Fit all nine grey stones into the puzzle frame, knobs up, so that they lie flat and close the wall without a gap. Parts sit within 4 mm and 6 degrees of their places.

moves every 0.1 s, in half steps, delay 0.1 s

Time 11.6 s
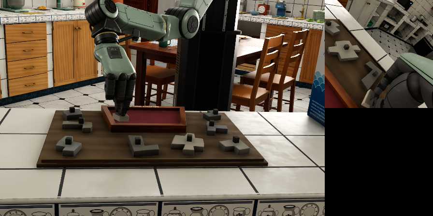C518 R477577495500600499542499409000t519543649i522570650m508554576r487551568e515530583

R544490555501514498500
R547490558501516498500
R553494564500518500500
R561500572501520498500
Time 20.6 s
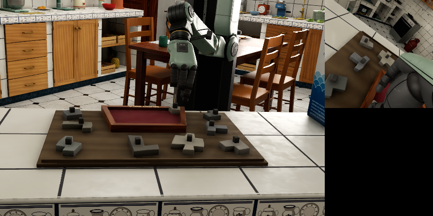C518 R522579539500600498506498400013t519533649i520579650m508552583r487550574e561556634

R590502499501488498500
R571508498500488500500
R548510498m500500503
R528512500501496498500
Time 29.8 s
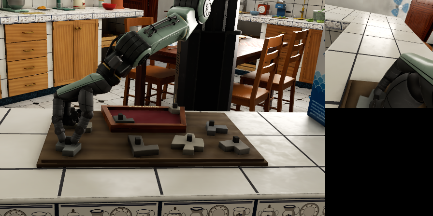C518 R447589468493591460402500517002t520540649i522569650m508552588r487549579e522515562

Rt501510497m500500496r500500496
R500492500t501509497m500500496r500500497
R502482501t500508498i501492498m500500496r500500497
R508468507m500500496r500501497
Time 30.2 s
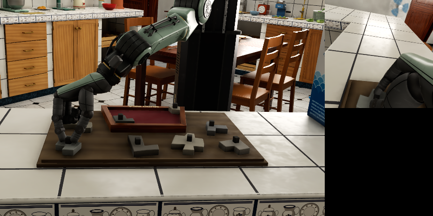C518 R447588468493591460402500518001t519541648i522569650m508552583r487549574e522516562

R515460516500498500500t501506499i501493498m500500496r500501497
R524462526t501505499i501494498r500501497
R531466533500498500500t501506498m500501497r500501497
R534472536502496501500t501508498i501493498
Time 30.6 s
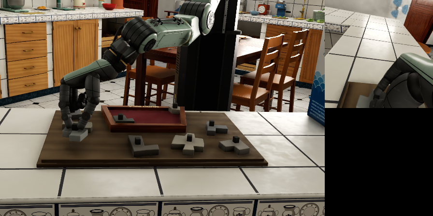C518 R452580472493591460401500517001t519540649i522569650m508552579r487550570e526524569

R542478543502494501500m500501498r500501498
R549486552m500501498r500501499
R553488558500496500500t501507498
R563492566500494500500
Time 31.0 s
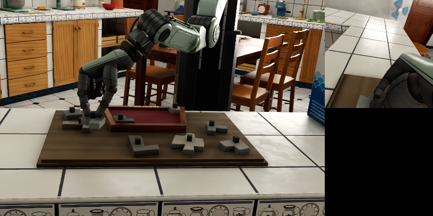C518 R462576482494591460401500513002t519541649i521569650m508554576r487551568e533536580

R571498573502492501500
R575502579502492501500
R578502582501492498500
R581502585503492499500
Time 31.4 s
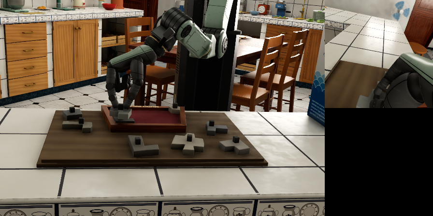C518 R478575499496592460400499508002t519541649i521569650m508554576r487551568e544547596

R581500587502492501500
R581500585502492501500
R581502585503492499500
R572506576501492498500
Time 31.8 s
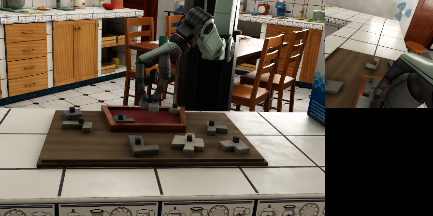C518 R496575518498592460400498502002t519541649i521569650m508554576r487551568e555555617

R558514562501494498500
R542520543503496499500
R524524526
R512518513500498500500
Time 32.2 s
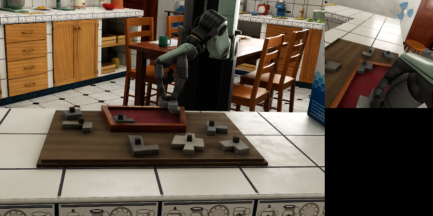C518 R508578530499592461400498498002t519541649i521569650m508554576r487551568e561556634

R505508504
hold
R500500500501500498500
hold
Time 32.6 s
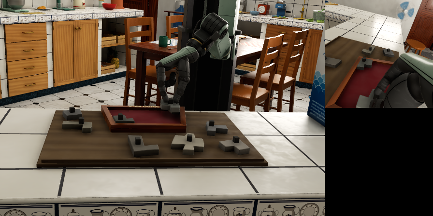C518 R509580531500592461400498497002t519541649i521569650m508554576r487551568e562556637

hold
R500502500
R501506498498502499500
R501508498
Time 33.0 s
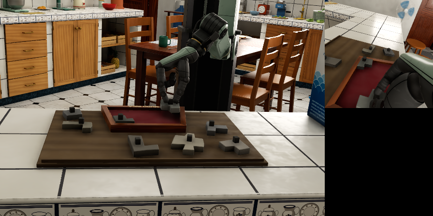C518 R509581531500592460400499498002t519541649i521569650m508554576r487551568e562556637

R501508498
R500508500
R502508501
R502508501
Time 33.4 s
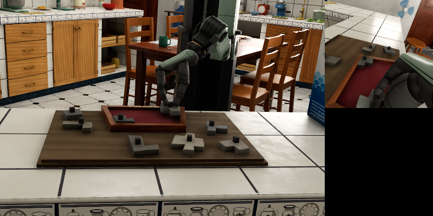C518 R509583531500592460400499498002t519541649i521569650m508554576r487551568e562556638

R501508503
R501508503
R502506505
R504506506500502500500
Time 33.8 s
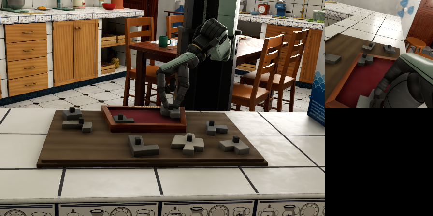C518 R510585532500592460400499498002t519541649i521569650m508554576r487551568e563556639

R503506503
R502506501
hold
hold
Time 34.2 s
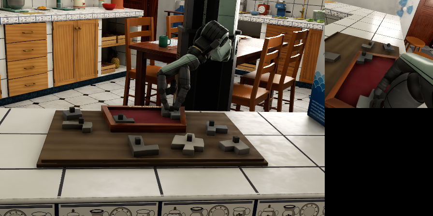C518 R510586532500592460400499499002t519541649i521569650m508554576r487551568e563556640

R500500500t501506498
R500502500t501503499i501497499
R500500500t500499500i500501500
R500498500
R500490500t500499500
R501482498t500499500i500501500
R507476492t500498500i500502500
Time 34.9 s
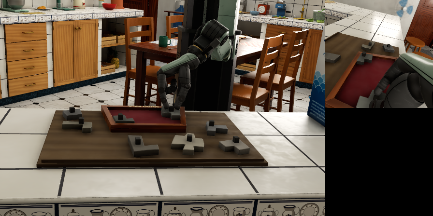C518 R510584532500592460400499499004t519539649i522570650m508554576r487551568e563556639

R517474483504498500500t500495500i499507500m500499503r500499503
R531476462509496499500t500493500i499508500m500497505r500499506
R546484445515494501500t500496500m500499509r500499506
R561490427519492501500m500500508r500499507
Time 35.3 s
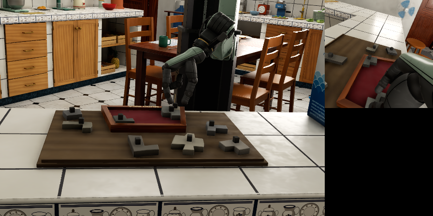C518 R515579526501593464400499497012t519534649i521577650m508552580r487550572e561556633

R573492412522492499500m500500505r500499506
R579494408523492500500m500500503r500499505
R579498408523490502500m499500503
R579500408523490502500
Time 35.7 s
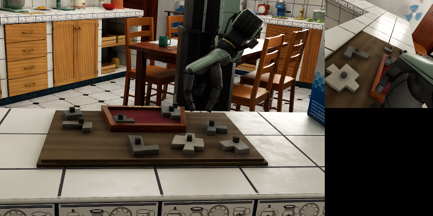C518 R534578505501599483401499490014t519533649i521579651m508552587r487549579e562552603

R577500411521490501500m500500502
R566504424517492500500
R552508440515494501500
R536510460509496499500
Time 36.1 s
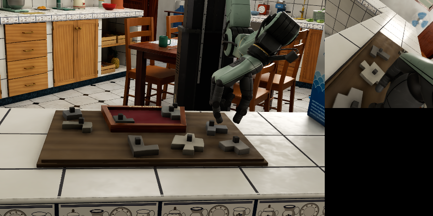C518 R548580488500600498401499484014t519533649i521579651m508552589r487549580e568542582

R521510478504498500500
R508506490
hold
hold
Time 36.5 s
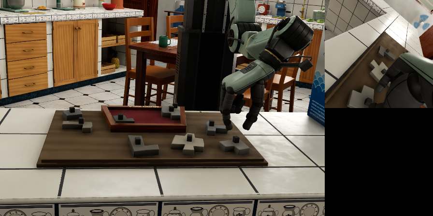C518 R551581485500600500401500483014t519533649i521579651m508552589r487549580e569539578

hold
R498520499t500503500i500495500
R498538499t500505500i500493500
R499536502
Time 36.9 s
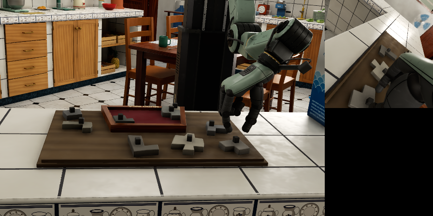C518 R551584485500600500401500483011t519534649i521577651m508552589r487549580e569539578

R499522502500498500500t500504500i501493500
R499514502t500504500i501493500
R500508500t500504500i501493500
R500504500t500504500
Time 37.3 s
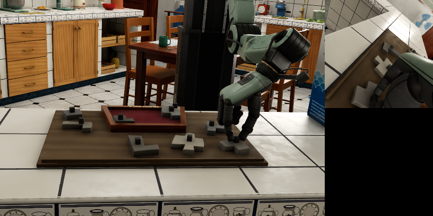C518 R551589485500600500402500483002t519539649i521569651m508552589r487549580e569540579

Rt501503499i501495498
Rt501507498i501492497m500500498r500500498
Rt501510497i502488496m500500496r500500496
Ri502489496
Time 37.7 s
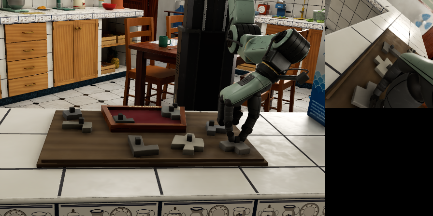C518 R551589485500600500402500483001t519539649i522567651m508552588r487549579e569540579

Rt501511497i502489496m500500496r500500496
Rm500500496r500500497
R500492500t501510497i501490497m500500496r500500497
R497482501i501491497m500500496r500501497
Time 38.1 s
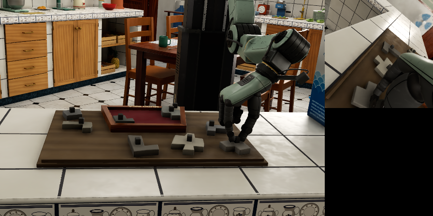C518 R551589485500600500402500483001t519540649i522567650m508552582r487549573e569540580

R490468505498496499500m500500496r500501497
R479460511498490499500t501508498r500501497
R457456525500478500500m500501497r500501497
R436454536498468499500r500501497
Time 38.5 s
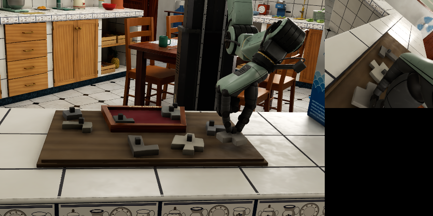C518 R547582487500600500403500477000t519540648i522567651m508552578r487550570e567542582

R412466548498460499500m500501498
R399478554498452499500m500501499r500501499
R398488556496450499500
R403496554496454500500
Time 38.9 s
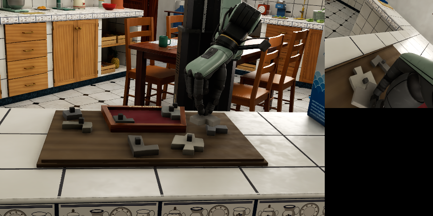C518 R527575498502600498416500446001t519540649i522567651m508554576r487551568e559549596

R409500550497456501500
R414500547498456499500
R414500547498458499500
R412500547498460499500
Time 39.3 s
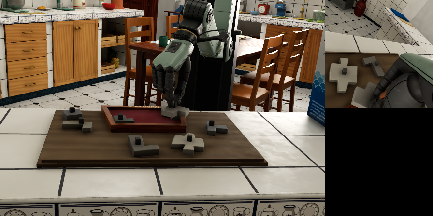C518 R505575511503600497442499418002t519540649i522567651m508554576r487552568e550553611

R412500547498460499500
R412498547498458499500
R409500550499456497500
R409500550501454498500
